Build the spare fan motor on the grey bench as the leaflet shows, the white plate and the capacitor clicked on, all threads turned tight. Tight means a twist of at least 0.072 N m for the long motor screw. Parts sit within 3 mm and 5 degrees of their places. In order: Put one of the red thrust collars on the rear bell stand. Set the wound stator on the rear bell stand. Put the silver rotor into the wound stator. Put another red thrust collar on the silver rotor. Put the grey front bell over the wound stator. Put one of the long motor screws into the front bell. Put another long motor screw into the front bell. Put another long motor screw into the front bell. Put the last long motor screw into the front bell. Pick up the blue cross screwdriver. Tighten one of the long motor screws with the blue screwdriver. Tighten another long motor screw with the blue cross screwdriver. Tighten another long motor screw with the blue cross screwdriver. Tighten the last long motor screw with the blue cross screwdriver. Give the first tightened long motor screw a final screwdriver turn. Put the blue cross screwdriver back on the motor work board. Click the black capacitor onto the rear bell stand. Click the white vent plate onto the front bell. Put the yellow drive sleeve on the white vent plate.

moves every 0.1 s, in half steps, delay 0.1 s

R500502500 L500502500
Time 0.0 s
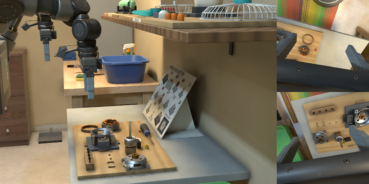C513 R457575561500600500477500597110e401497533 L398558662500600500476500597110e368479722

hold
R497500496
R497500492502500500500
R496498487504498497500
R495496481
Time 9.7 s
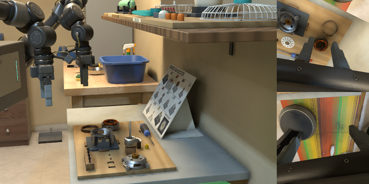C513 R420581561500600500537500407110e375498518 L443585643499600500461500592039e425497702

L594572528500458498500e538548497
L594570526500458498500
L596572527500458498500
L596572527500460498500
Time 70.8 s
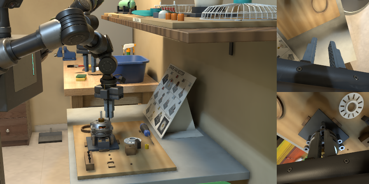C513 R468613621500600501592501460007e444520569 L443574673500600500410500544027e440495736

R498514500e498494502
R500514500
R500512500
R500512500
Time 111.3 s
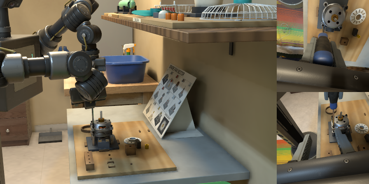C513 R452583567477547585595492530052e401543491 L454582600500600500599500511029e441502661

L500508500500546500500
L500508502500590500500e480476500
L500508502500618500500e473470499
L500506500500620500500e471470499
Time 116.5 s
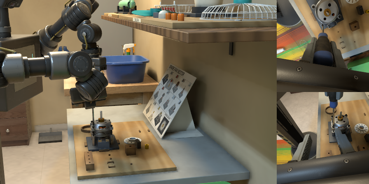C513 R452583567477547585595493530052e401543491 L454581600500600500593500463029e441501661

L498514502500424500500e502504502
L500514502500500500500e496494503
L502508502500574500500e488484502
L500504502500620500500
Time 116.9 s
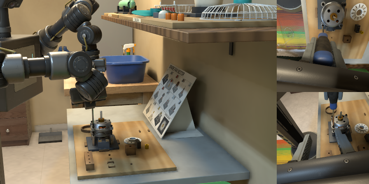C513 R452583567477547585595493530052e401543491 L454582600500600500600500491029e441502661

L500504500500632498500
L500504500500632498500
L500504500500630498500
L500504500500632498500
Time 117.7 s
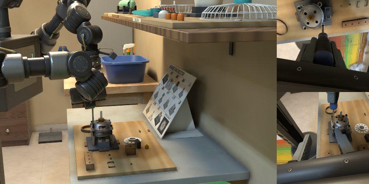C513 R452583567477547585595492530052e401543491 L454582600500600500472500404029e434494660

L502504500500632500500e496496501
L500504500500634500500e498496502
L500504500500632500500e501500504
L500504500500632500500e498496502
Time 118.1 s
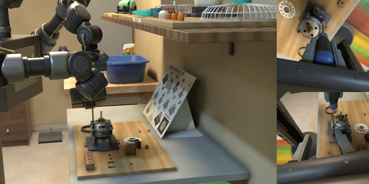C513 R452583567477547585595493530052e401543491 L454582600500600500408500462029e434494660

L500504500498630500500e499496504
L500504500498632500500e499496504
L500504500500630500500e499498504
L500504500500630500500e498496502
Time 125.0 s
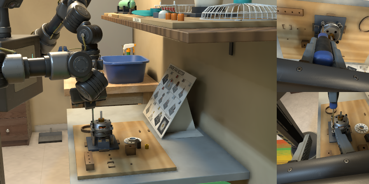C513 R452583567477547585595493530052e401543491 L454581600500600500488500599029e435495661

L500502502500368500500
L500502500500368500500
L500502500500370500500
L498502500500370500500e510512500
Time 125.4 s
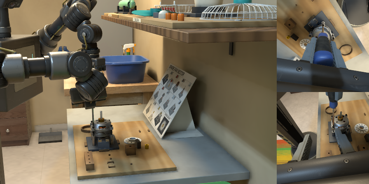C513 R452583567477547585595493530052e401543491 L454581600500600500417500556029e439500661

L498502502500370500500e500498500
L500502502500368500500e494492501
L500502500500368500500e496494501
L500500500500368500500e496494501
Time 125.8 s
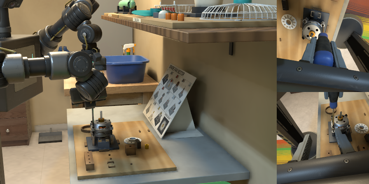C513 R452583567477547585595493530052e401543491 L454581600500600500404500471029e441502661

L500502500500366500500e494492499
L500502502500368500500e496494501
L498502502500368500500e494494501
L498500502500366500500e494492501
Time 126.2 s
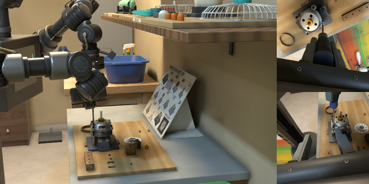C513 R452583567477547585595493530052e401543491 L454581600500600500462500407029e441502661

L500502500500368500500e492490499
L500502500500368500500e496494499
L498502500500368500500e496496499
L498502500500370500500e496494501
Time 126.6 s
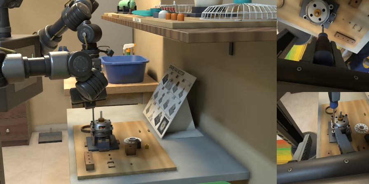C513 R452583567477547585595493530052e401543491 L454581600500600500550500413029e441501661

L500502502500368500500e496494501
L500506502500380500500e498498500
L500512500500402500500
L500512500500460500500
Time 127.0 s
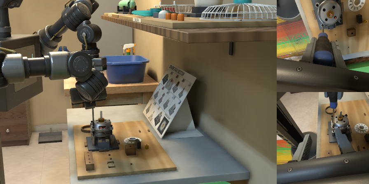C513 R452583567477547585595493530052e401543491 L454581600501600500598500482029e441502661

L500510500500542500500e490486502
L500506502500602500500e482476503
L500504502500628500500
L500504500500632498500
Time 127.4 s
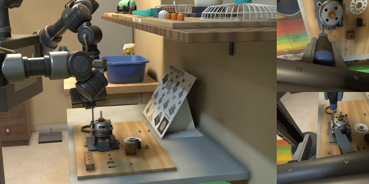C513 R452583567477547585595492530052e401543491 L454582600500600500596500471029e441501661

L500504500500634498500
L500504500500632498500
L500504500500632498500
L500504500500632498500
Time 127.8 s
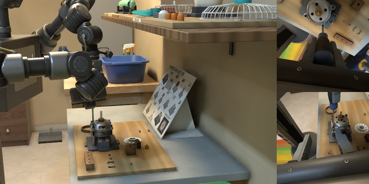C513 R452583567477547585595493530052e401543491 L454582600500600500537500407029e437497661

L500504500500630498500e486486499
L500504500500632498500e494494499
L502504500500630500500e500498500
L502504500500630500500e498498502
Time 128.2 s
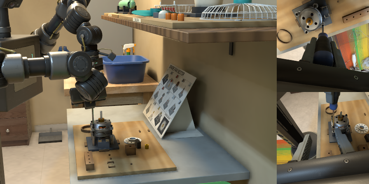C513 R452583567477547585595492530052e401543491 L454583600500600500451500413029e434494660

L500504500500632500500e498496502
L500504500498630500500e499496504
L500504500498630500500e499496504
L500504500498630500500e501498504
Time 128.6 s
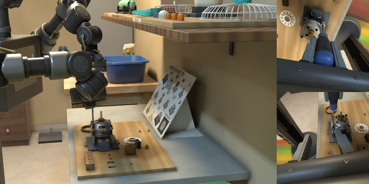C513 R452583567477547585595492530052e401543491 L454583600500600500401500484029e434494660

L500504500500632500500e498496502
L500504500500632500500e498496502
L500504500500630500500e499498504
L500504500500630500500e496496503
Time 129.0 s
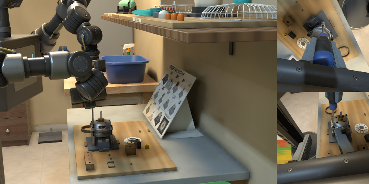C513 R452583567477547585595492530052e401543491 L454583600500600500426500567029e434494660

L500504500500632500500e496494503
L500504500500602502500
L500504500500556502500
hold
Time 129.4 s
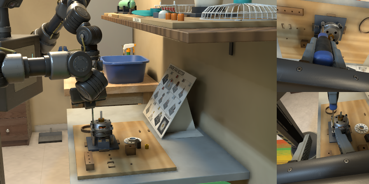C513 R452583567477547585595493530052e401543491 L454583600500600500499500600029e434494660

hold
L500504502500500500500
hold
L500502502498496500500
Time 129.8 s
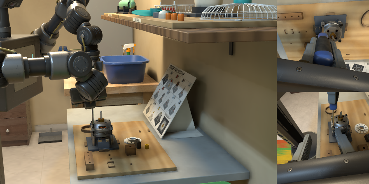C513 R452583567477547585595493530052e401543491 L454583600500600500508500600029e433494660

L500496500500480500500
L500492500500456500500
L500492500500420500500
L500496500500390500500
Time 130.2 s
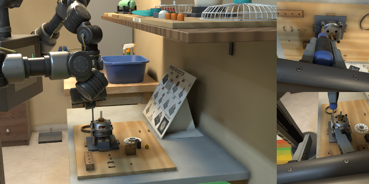C513 R452583567477547585595493530052e401543491 L454582600500600500495500600029e434494660

L500500500500372500500
L500502502500370500500
L500502502500368500500
L500502502500368500500
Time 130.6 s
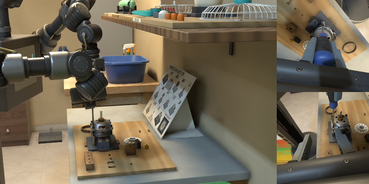C513 R452583567477547585595493530052e401543491 L454581600500600500424500565029e438498661

L498502500500370500500e506510501
L498502500500370500500e496496501
L498500500500368500500e492490499
L498500500500368500500e496494501
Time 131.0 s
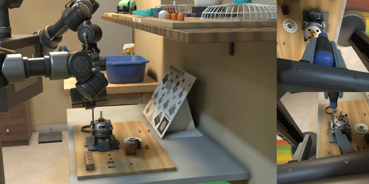C513 R452583567477547585595493530052e401543491 L454581600500600500402500482029e441502661

L500502502500368500500e498496500
L500502502500370500500e496494501
L500502502500368500500e496494501
L500502500500368500500e496496499
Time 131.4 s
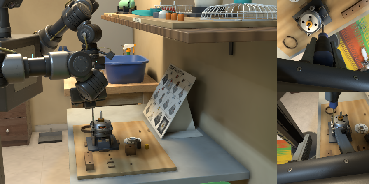C513 R452583567477547585595493530052e401543491 L454581600500600500453500412029e441502661

L500502500500368500500e496494499
L500502500500368500500e494492499
L500502502500368500500e496494501
L498502502500368500500e496496501
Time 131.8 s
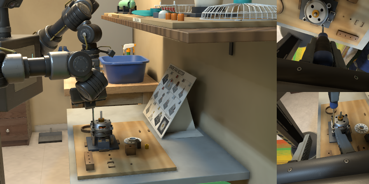C513 R452583567477547585595493530052e401543491 L454581600500600500539500408029e441501661

L498502500500368500500e496494501
L500502500500370500500e496496499
L500508500500392500500e496496501
L500514502500424500500e500500502
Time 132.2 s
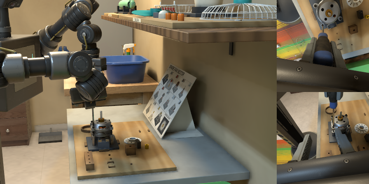C513 R452583567477547585595493530052e401543491 L454581600500600500596500473029e441502661

L500512502500502500500e494492501
L500508502500576500500e490486502
L500504502500620500500e480476500
L500504500500632500500
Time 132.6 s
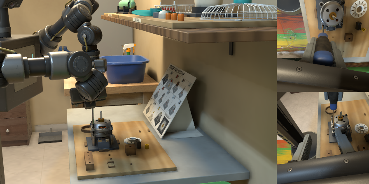C513 R452583567477547585595493530052e401543491 L454583600500600500598500481029e441501661

L500504500502630498500
L498504500502632498500
L500504500500632498500
L500504502500630500500
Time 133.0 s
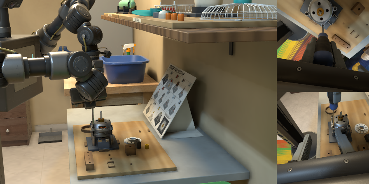C513 R452583567477547585595493530052e401543491 L454583600500600500547500412029e437497661

L500504502500630500500e486486499
L500504500500632498500e496496501
L500504500500630498500
L502504500500630500500e494494501
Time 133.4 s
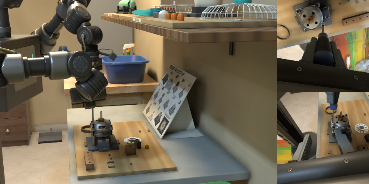C513 R452583567477547585595493530052e401543491 L454583600500600500461500408029e434495660

L500504500500630500500e500498502
L500504500500630500500e505502503
L500504500498632500500e501496504
L502504502498632500500e499496504
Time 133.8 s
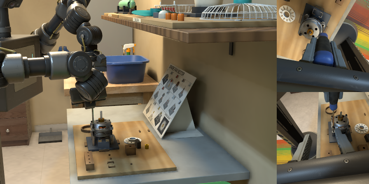C513 R452583567477547585595492530052e401543491 L454583600500600501404500472029e434495660

L500504500498632500500e499496504
L500504500500632500500e498498502
L500504500500630500500e498496502
L500504500500630500500e496496503
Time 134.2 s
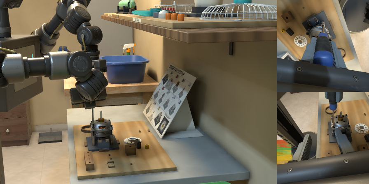C513 R452583567477547585595493530052e401543491 L454583600500600500418500558029e434494660

L500504500500632500500e498498502
L500504500500624500500e496496503
L500504500500582500500
L500504500500536500500
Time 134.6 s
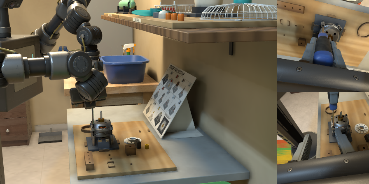C513 R452583567477547585595493530052e401543491 L454583600500600500492500600029e434494660

hold
hold
L500496502500478500500
L500492502500454500500
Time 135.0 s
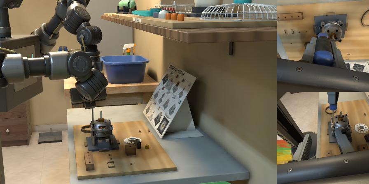C513 R452583567477547585595492530052e401543491 L454583600501600500508500600029e433494660

L500492500498418500500
L500496500498390500500
L500500500500372500500
L500502500500370502500
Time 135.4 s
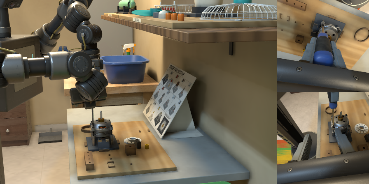C513 R452583567477547585595493530052e401543491 L454581600500600500460501592029e436496661

L500502500500368500500
L500502502500368500500
L498502502500370500500e506508501
L498502502500368500500e498496500
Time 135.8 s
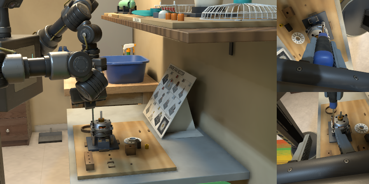C513 R452583567477547585595493530052e401543491 L454581600500600500404500526029e441501661

L500500500500368500500e492490499
L500500500500370500500e496494501
L500502500500368500500e496496501
L500502500500368500500e496494501
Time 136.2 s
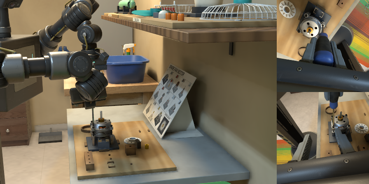C513 R452583567477547585595492530052e401543491 L454581600500600500419500442029e441502661

L500502502500370500500e494492501
L498502502500368500500e496494501
L498502500500368500500e496494501
L500502500500368500500e496494499
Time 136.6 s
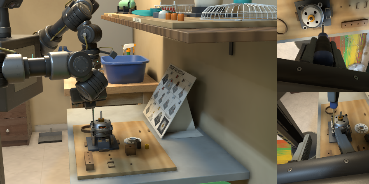C513 R452583567477547585595493530052e401543491 L454581600500600500496500400029e441502661

L500502500500370500500e496496499
L500502502500370500500e496496501
L498502500500368500500e494494501
L500502502500370500500e496494501
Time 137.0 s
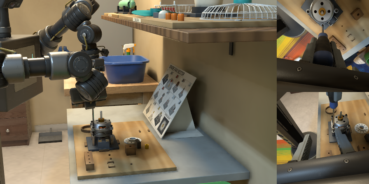C513 R452583567477547585595493530052e401543491 L454581600500600500575500434029e441502661

L498508500500390500500e498496500
L500514500500424500500
L500512500500502500500e494492501
L500508502500576500500e486482502
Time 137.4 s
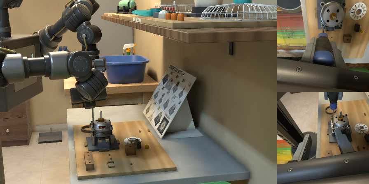C513 R452583567477547585595493530052e401543491 L454582600501600500600499501029e442502661

L500504502500620500500
L500504502500630500500
L500504500500632500500
L500504500500632498500
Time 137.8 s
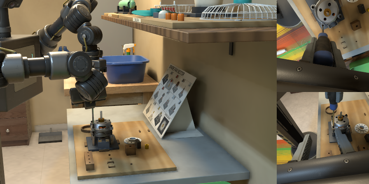C513 R452583567477547585595493530052e401543491 L454583600500600500581500441029e439499661

L498504500500630498500
L500504500500632498500
L500504500500630498500e485486497
L500504500500632498500e496496499
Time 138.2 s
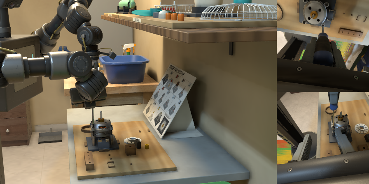C513 R452583567477547585595493530052e401543491 L454583600500600500505500400029e435495660

L500504500500630500500e496496501
L502504502500630500500e496494501
L500504502500630500500e498496502
L500504502500632498500e498496502
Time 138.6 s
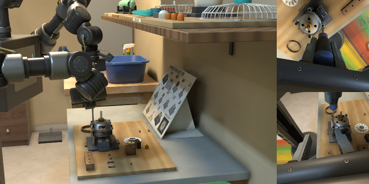C513 R452583567477547585595493530052e401543491 L454583600500600500425500434029e434494660

L500504500500630500500e496496503
L502504500500630500500e496496501
L502504500500630500500e496496501
L500504500500630500500e498496502
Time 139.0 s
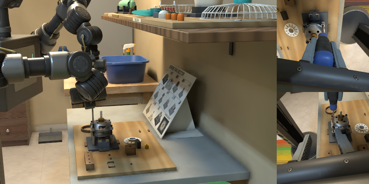C513 R452583567477547585595493530052e401543491 L454583600500600500401500517029e434495660

L500504500500630500500e498498502
L500504500500632500500e496496503
L500504500500630500500e496496503
L500504500500622500500e496496503
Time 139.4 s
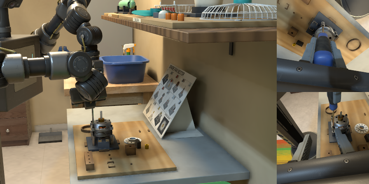C513 R452583567477547585595493530052e401543491 L454583600500600500452500588029e434495660

L500504500500582500500
hold
hold
L500504500500500500500
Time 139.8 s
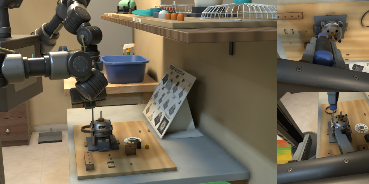C513 R452583567477547585595493530052e401543491 L454583600500600500508500600029e434494660

hold
hold
L500496502498480500500
L500492502498456500500
L500492502500422500500
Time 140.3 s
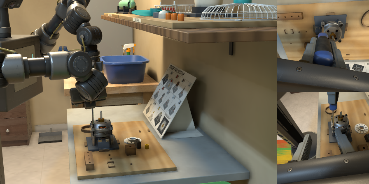C513 R452583567477547585595493530052e401543491 L454583600501600500504500600029e434494660

L498496500500394500500
L498500500500378500500
L500502500500376500500
L500502502500376500500
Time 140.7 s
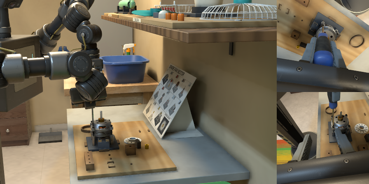C513 R452583567477547585595493530052e401543491 L454581600500600500443500582029e437497661

L500502502500376500500
L500502500500374500500e511510502
L500502500500374500500e498496500
L500500500500374500500e494490501
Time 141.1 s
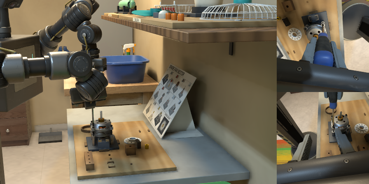C513 R452583567477547585595493530052e401543491 L454582600500600500401500512029e441502661

L498502500500376500500e496494503
L498502500500376500500e494494503
L500502502500376500500e496496501
L500500502500376500500e496496501
